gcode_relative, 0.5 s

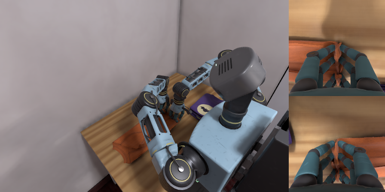R 362 -100 18, 4 6 -100, -5 100 6, 4, tips 18 -11 133, 19 9 132, -19 8 132, -19 -13 133. L 473 -92 18, -4 6 -100, 6 -100 -6, 7, tips 19 13 132, 19 -10 131, -19 -10 132, -19 11 133. Base. Camera -58 407 737, 64 -44 -63, -62 -78 -9

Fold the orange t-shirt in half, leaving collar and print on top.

T1 G91 G1 X0.6 Y-1.6 Z4.6 A-0.5 B0.2 C-0.1 S0.0
T1 M100 (thumb) 0.1 27.4 -21.1
T1 M100 (index) 0.0 -37.1 -36.3
T1 M100 (middle) 0.0 -36.8 -37.4
T1 M100 (ring) 0.0 40.3 -36.9
T2 G91 G1 X-0.5 Y-0.7 Z5.1 A-0.9 B0.1 C0.1 S0.0
T2 M100 (thumb) -0.1 -31.1 -20.6
T2 M100 (index) 0.0 42.8 -36.3
T2 M100 (middle) 0.0 38.0 -37.4
T2 M100 (ring) 0.0 -38.5 -38.2
